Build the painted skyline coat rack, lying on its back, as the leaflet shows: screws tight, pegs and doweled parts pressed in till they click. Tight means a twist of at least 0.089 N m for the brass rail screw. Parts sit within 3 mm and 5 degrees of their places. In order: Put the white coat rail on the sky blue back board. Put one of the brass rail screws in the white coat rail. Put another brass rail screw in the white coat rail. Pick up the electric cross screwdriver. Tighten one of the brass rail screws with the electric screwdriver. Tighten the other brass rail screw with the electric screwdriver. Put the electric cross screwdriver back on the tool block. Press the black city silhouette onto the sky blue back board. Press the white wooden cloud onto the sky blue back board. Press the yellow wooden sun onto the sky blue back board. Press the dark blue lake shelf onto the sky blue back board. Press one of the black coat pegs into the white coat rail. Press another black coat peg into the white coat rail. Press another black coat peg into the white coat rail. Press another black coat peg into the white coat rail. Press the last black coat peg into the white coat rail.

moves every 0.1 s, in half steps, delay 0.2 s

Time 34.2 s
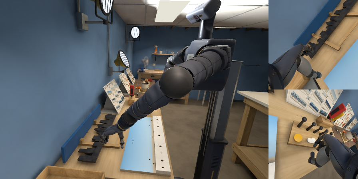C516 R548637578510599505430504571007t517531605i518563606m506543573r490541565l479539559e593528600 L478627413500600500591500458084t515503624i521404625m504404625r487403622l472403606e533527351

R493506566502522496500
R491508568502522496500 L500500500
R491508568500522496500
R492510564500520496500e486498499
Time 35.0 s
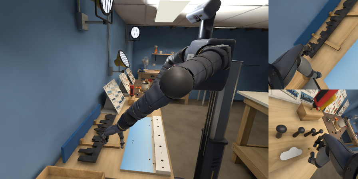C516 R545641606518598501457507590009t518529606i518564607m506543574r490540566l479539559e591526600 L478627413500600500591500459084t515503624i521404625m504404625r487403622l472403606e533527351

hold
hold
hold
hold
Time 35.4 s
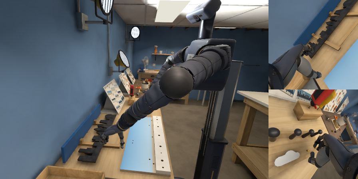C516 R545641608519598501458507591009t518529606i518564607m506543574r490540566l479539559e591526600 L478627413500600500591500459084t515503624i521404625m504404625r487403622l472403606e533527351

hold
R502512504
R502526506
R502530504
R500528502
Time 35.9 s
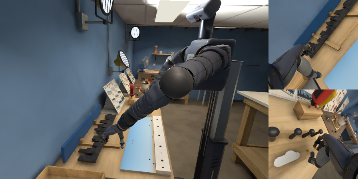C516 R545644609519598501458507591009t518529606i518564607m506543574r490540566l479539559e590528600 L478627413500600500591500459084t515503624i521404625m504404625r487403622l472403606e533527351

R500524502
R500520500
hold
hold
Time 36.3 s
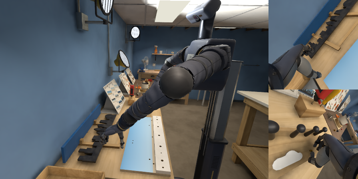C516 R545649609519598501458507591009t518529606i518564607m506543574r490540566l479539559e587532599 L478627413500600500591500459084t515503624i521404625m504404625r487403622l472403606e533527351

hold
R500500500t500505500i500496500
hold
Ri501495500
Ri501495500
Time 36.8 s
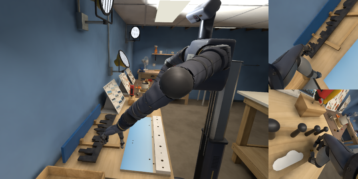C516 R545650609519598501458507591005t518533606i518562608m506543574r490540566l479539559e587532599 L478627413500600500591500459084t515503624i521404625m504404625r487403622l472403606e533527351

Rt500501500i501495500
Rt500501500i500495500
Rt500502500i500495500
Rt500503500i500495500
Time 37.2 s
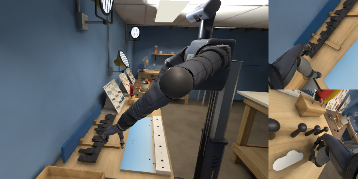C516 R545650609519598501458507591000t518535606i519557608m506543574r490540566l479539559e587532599 L478627413500600500591500459084t515503624i521404625m504404625r487403622l472403606e533527351

Rt500499500i500499500
Rt500501499i500498498m500500499r500500498l500500499
Rm500500497r500500497l500500498
Rt500503499i500497499l501500497
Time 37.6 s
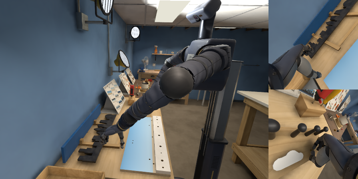C516 R545650609519598501458507591000t518535606i519554608m506543574r490540566l479539559e587532599 L478627413500600500591500459084t515503624i521404625m504404625r487403622l472403606e533527351

Rm500500497r500500497
Rm500500497l500501498
Rr500501498
R500494500l500501499
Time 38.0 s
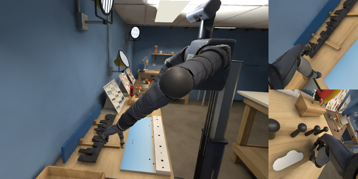C516 R545650609519598501458507591000t517535607i519554608m506543570r490540563l479539557e587532599 L478627413500600500591500459084t515503624i521404625m504404625r487403622l472403606e533527351

R500480500
R500468500
R500464500
R501466488500496500500
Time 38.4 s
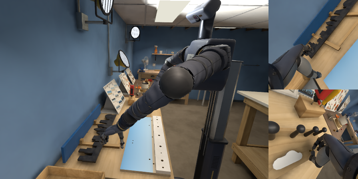C516 R545646609519598501458507591000t517535607i519554608m506543569r490541561l479540555e589529599 L478627413500600500591500459084t515503624i521404625m504404625r487403622l472403606e533527351

R502472466500490500500
R502480438500482500500
R504482408500474500500
R506484388500468500500
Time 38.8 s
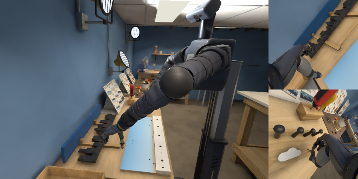C516 R545640602518598502451507587000t517535607i519554608m506543569r490541561l479540555e592526601 L478627413500600500591500459084t515503624i521404625m504404625r487403622l472403606e533527351

R504488378500464500500
R503490374500462500500e472524492
R501492372500462498500
R499494374500460500500
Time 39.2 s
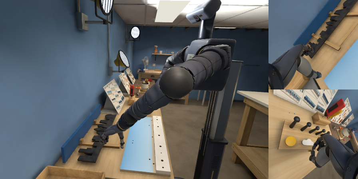C516 R546636576517598508430507571000t517535607i519554608m506543569r490541561l479540555e589529600 L478627413500600500591500459084t515503624i521404625m504404625r487403622l472403606e533527351

R503496374498460500500
R501496374498460500500e452552471
R501498372500458500500e442556462
R499498372500456500500e443558456
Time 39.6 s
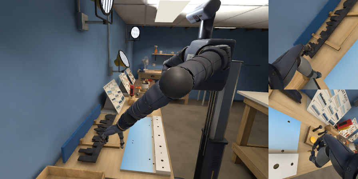C516 R546635549514598512412507547000t517535607i519554608m506543569r490541561l479540555e580540595 L478627413500600500591500459084t515503624i521404625m504404625r487403622l472403606e533527351

R499498374500458500500e443560448
R499498374500458500500e442558442
R499498374500456500500e440554434
R501500374500456500500e441550428
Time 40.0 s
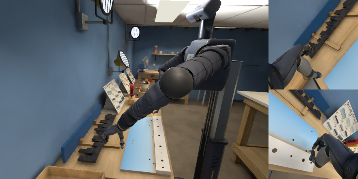C516 R546635521509598516402506517000t517535607i519554608m506543569r490541561l479540555e568553583 L478627413500600500591500459084t515503624i521404625m504404625r487403622l472403606e533527351

R501500374498456500500e443544422
R499500374498456500500e446538416
R498500376500456500500e448532412
R498500376500456500500e450526408
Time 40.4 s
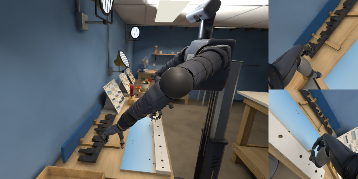C516 R546635493503598518402506483000t517535607i519554608m506543569r490541561l479540555e555563566 L478627413500600500591500459084t515503624i521404625m504404625r487403622l472403606e533527351

R499500374498456500500e454518407
R501500374498456498500e458512405
R500502376500458498500e463506403
R498502376500458500500e469502402
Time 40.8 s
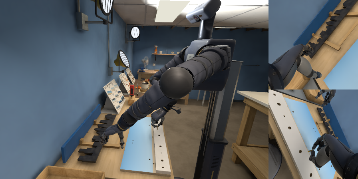C516 R545635466497598519413507452000t517535607i519554608m506543569r490541561l479540555e545567545 L478627413500600500591500459084t515503624i521404625m504404625r487403622l472403606e533527351

R501504374498458500500e475496402
R500506382498462500500e482494407
R499508396498468500500e501506424
R499510420498476500500e522524449
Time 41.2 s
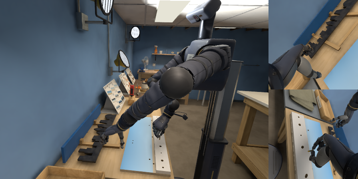C516 R545636439492598518432507427000t517535607i519554608m506543569r490541561l479540555e539567523 L478627413500600500591500459084t515503624i521404625m504404625r487403622l472403606e533527351

R500510448498484500500e530530474
R500508474498492500500e527524490
R501504490e520518499
Re516514505
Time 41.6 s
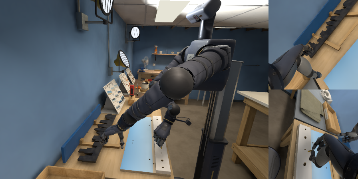C516 R545638425490598516442507419000t517535607i519554608m506543569r490541561l479540555e544572515 L478627413500600500591500459084t515503624i521404625m504404625r487403622l472403606e533527351

Re516512507
hold
R500500500
R500500500500498500500
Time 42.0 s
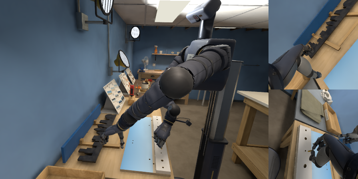C516 R545638425490598516442507419000t517535607i519554608m506543569r490541561l479540555e547574516 L478627413500600500591500459084t515503624i521404625m504404625r487403622l472403606e533527351

hold
Rt501503498r500500499
hold
hold
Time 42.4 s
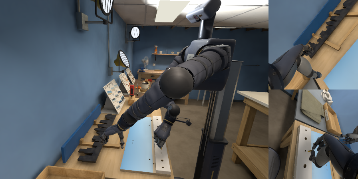C516 R545638425490598516443507418000t517535607i519554608m506543569r490541561l479540555e547574516 L478627413500600500591500459084t515503624i521404625m504404625r487403622l472403606e533527351

R502514496e522518500
R504528494e538530501
R502526498e534526500
R498516500e522516502
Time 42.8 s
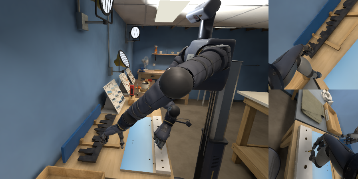C516 R545640424490598516443507418000t518535606i519554608m506543569r490541561l479540555e549575516 L478627413500600500591500459084t515503624i521404625m504404625r487403622l472403606e533527351

R498510500e516512501
R496508500e514510503
R498506502
R500508502
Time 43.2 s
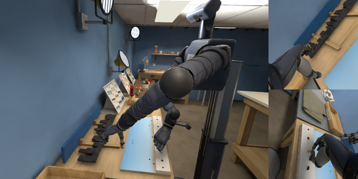C516 R545644424490598515443507418000t518535606i519554608m506543569r490541561l479540555e555580516 L478627413500600500591500459084t515503624i521404625m504404625r487403622l472403606e533527351

hold
hold
hold
R504504502
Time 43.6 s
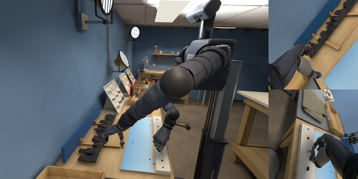C516 R544644424490598515443507418000t518535606i519554608m506543569r490541561l479540555e555580516 L478627413500600500591500459084t515503624i521404625m504404625r487403622l472403606e533527351

hold
hold
hold
R502490502
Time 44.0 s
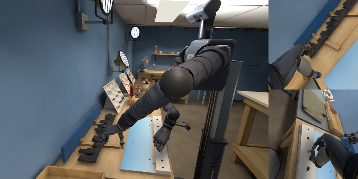C516 R544644424490598515443507418000t518535606i519554608m506543569r490541561l479540555e555580516 L478627413500600500591500459084t515503624i521404625m504404625r487403622l472403606e533527351

R502476502
R500470500
R502474500
R500484502
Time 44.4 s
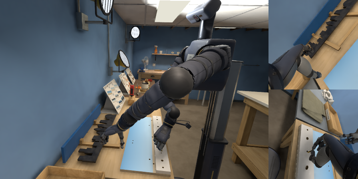C516 R545640424490598515443507418000t518535606i519554608m506543569r490541561l479540555e555580517 L478627413500600500591500459084t515503624i521404625m504404625r487403622l472403606e533527351

R500494500
R500498500
hold
hold
hold
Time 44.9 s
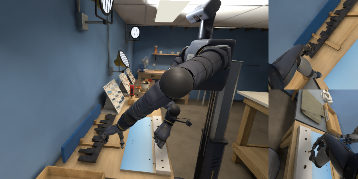C516 R545638424490598516443507418000t518535606i519554608m506543569r490541561l479540555e554580517 L478627413500600500591500459084t515503624i521404625m504404625r487403622l472403606e533527351

hold
R500516496
R500528494e519512491
R500526496e524514496
R498516498e520512499
R496510500
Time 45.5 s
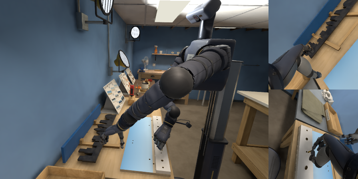C516 R545642423490598516443507418000t518535606i519554608m506543569r490541561l479540555e557581516 L478627413500600500591500459084t515503624i521404625m504404625r487403622l472403606e533527351

R496506502
R498506502
R500506502
R502504500t501502500i501497498
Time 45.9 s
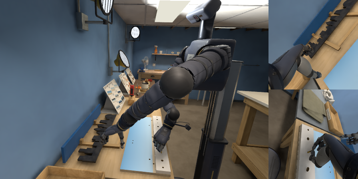C516 R544644423490598516443507418000t518535606i519554608m506543569r490541561l479540555e558582516 L478627413500600500591500459084t515503624i521404625m504404625r487403622l472403606e533527351

R502502500
hold
hold
hold
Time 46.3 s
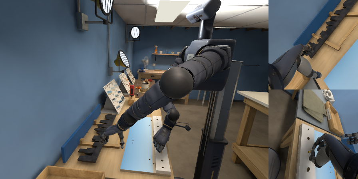C516 R544645423490598516443507418000t518535607i519554608m506543569r490541561l479540555e559582516 L478627413500600500591500459084t515503624i521404625m504404625r487403622l472403606e533527351

R500502502496500502500
R502504504492500503500
R504506504488500505500
R504506504485500507500
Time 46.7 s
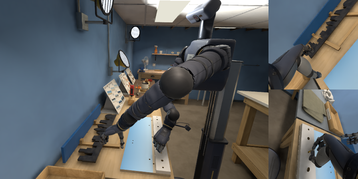C516 R544645424489598514443505418000t518535607i519554608m506543569r490541561l479540555e559583518 L478627413500600500591500459084t515503624i521404625m504404625r487403622l472403606e533527351

R502506504485500507500
R502506504486500505500
R502506504488500505500
R502506504492500503500t500502499i500498499
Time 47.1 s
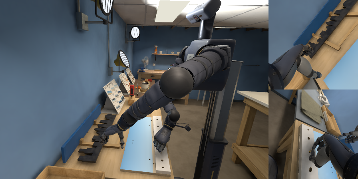C516 R545646424484599503443494418000t518534607i519554608m506543569r490541561l479540555e563584523 L478627413500600500591500459084t515503624i521404625m504404625r487403622l472403606e533527351

R502502502496500502500t500501500i500499500
Rt500499500i500501500
Rt500497500i500502500
Rt500496500i500504500
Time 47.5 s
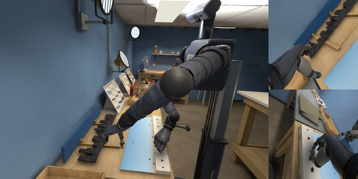C516 R545647424483598498443488419000t518534607i519554608m506543569r490541561l479540555e564585525 L478627413500600500591500459084t515503624i521404625m504404625r487403622l472403606e533527351

Rt500493500i499510500m500500502r500500502l500500502
Rt499497500m500500504l500499503
Rm500500504
Ri499502500m500500503r500500502l500499502
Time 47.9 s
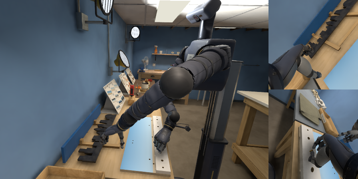C516 R545647424482598498443488419008t518529607i519560608m506543570r490541562l479540556e564585525 L478627413500600500591500459084t515503624i521404625m504404625r487403622l472403606e533527351

hold
R500498500m500500501r500500502l501500501
R500484500r500500502
R500468500
R500466500r500499501l500500501
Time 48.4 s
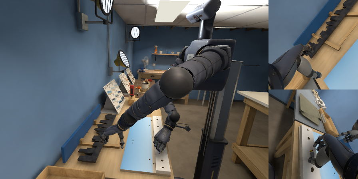C516 R545647424482598498443488419009t518529607i518564608m506543573r490541564l479539559e564585525 L478627413500600500591500459084t515503624i521404625m504404625r487403622l472403606e533527351

R500472500e490494503
R500482500e492494501
Re496498502
hold
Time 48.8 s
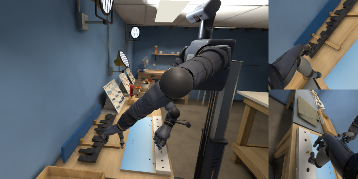C516 R545640424482598498443488419009t517529607i518564608m506543574r490540566l479539560e562584526 L478627413500600500591500459084t515503624i521404625m504404625r487403622l472403606e533527351

hold
hold
R500496522500508500500
R503492546500514500500
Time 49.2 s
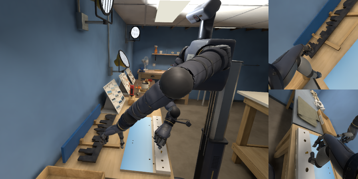C516 R545640424482598498443488419009t517529607i518564608m506543574r490540566l479539560e562584526 L478627413500600500591500459084t515503624i521404625m504404625r487403622l472403606e533527351

R503490574502524498500e522502556
R503490596502532498500e530500566
R502494612504538498500e541498577
R504498623504542498500e551496580
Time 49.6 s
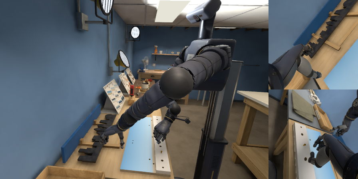C516 R545638436483599501432489427009t517529607i518564608m506543574r490540566l479539560e565585533 L478627413500600500591500459084t515503624i521404625m504404625r487403622l472403606e533527351

R504500625504544498500e551490580
R504500625504544498500e551484576
R504502625502544498500e549478574
R503502627502546496500e547474571
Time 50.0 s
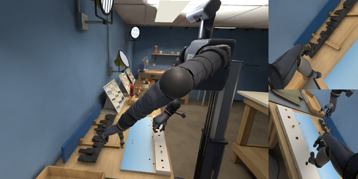C516 R546637466487599509411492455009t517529607i518564608m506543574r490540566l479539560e577582554 L478627413500600500591500459084t515503624i521404625m504404625r487403622l472403606e533527351

R501502626504546496500e544470567
R502502624504544496500e540464563
R504502625502544498500e538458563
R504500625502546498500e536454561
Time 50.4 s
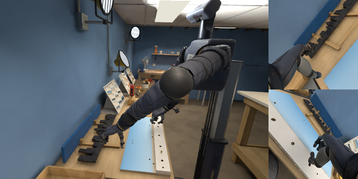C516 R546637494493599514401495487009t517529607i518564608m506543574r490540566l479539560e587575570 L478627413500600500591500459084t515503624i521404625m504404625r487403622l472403606e533527351

R502500624502546496500e530450556
R501500626502546496500e526444554
R501500626500544496500e525442550
R502498624500544496500e521440548
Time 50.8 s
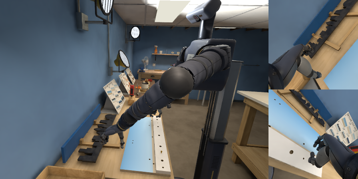C516 R547637522501599515402497522009t517529607i518564608m506543574r490540566l479539560e594564583 L478627413500600500591500459084t515503624i521404625m504404625r487403622l472403606e533527351

R504498625500546496500e517438543
R503498627500546498500e513436539
R501498626500544498500
R501498626500544496500
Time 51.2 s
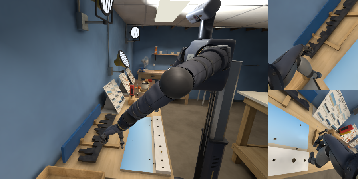C516 R548637549508599513415500553009t517529607i518564608m506543574r490540566l479539560e598550592 L478627413500600500591500459084t515503624i521404625m504404625r487403622l472403606e533527351

R501498626500546496500
R503500627498546496500
R503500627498544498500
R503500627498544498500
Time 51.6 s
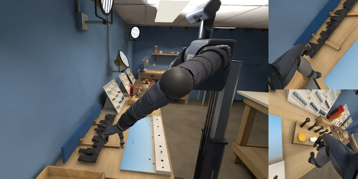C516 R549637577514599508439503579009t517529607i518564608m506543574r490540566l479539560e600537598 L478627413500600500591500459084t515503624i521404625m504404625r487403622l472403606e533527351

R503504627498542498500
R502506624498540498500
R502508612498536498500
R502512594498528498500
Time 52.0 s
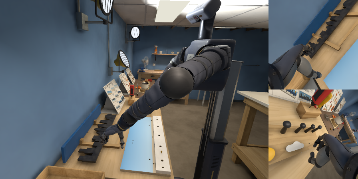C516 R549638604517598501467505594009t517529607i518564608m506543574r490540566l479539560e601530600 L478627413500600500591500459084t515503624i521404625m504404625r487403622l472403606e533527351

R501512568498518500500
R501508542500510500500
R501504520500506500500
R500502506
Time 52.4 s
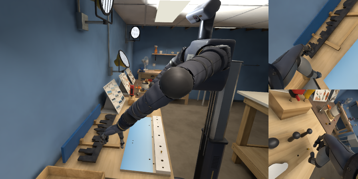C516 R549641620518598496482507598009t517529607i518564608m506543574r490540566l479539560e600531600 L478627413500600500591500459084t515503624i521404625m504404625r487403622l472403606e533527351

R500500502
hold
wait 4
R500512500
R500526498
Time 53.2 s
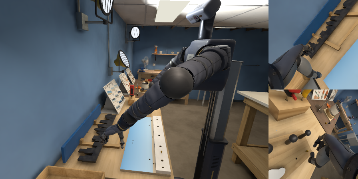C516 R549641621518598496483507598009t517529607i518564608m506543574r490540566l479539560e600532600 L478627413500600500591500459084t515503624i521404625m504404625r487403622l472403606e533527351

R502532498e488524493
R502530500
R498524500
R500520498
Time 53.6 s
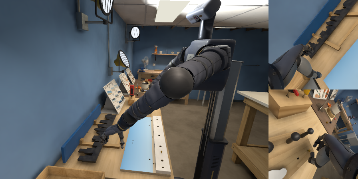C516 R550646621518598496483507598009t517529607i518564608m506543574r490540566l479539560e598536598 L478627413500600500591500459084t515503624i521404625m504404625r487403622l472403606e533527351

hold
hold
hold
Rt500505500i501495500
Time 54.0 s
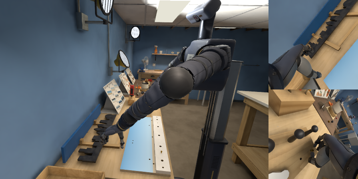C516 R549650620518598496483507598009t517529607i518564608m506543574r490540566l479539560e598539597 L478627413500600500591500459084t515503624i521404625m504404625r487403622l472403606e533527351

hold
Ri501495500
Ri500495500
Rt500501500i500495500
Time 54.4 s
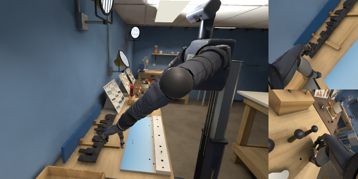C516 R549650621518598496483507598003t518534607i519560608m506543574r490540566l479539560e598539597 L478627413500600500591500459084t515503624i521404625m504404625r487403622l472403606e533527351

Rt500502500i500495500
Rt500503499i501494499
Rt500503499
Rt500500498i500498498l500500499
